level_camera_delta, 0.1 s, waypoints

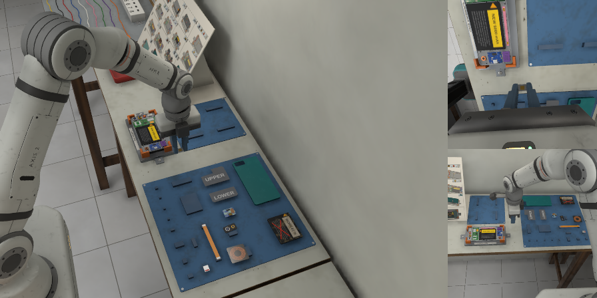R -105 910 904, 0 100 -1, 92 0 40, 17. Camera 965, 1 71 70, 100 -2 0

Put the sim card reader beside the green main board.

R427500571500497501496
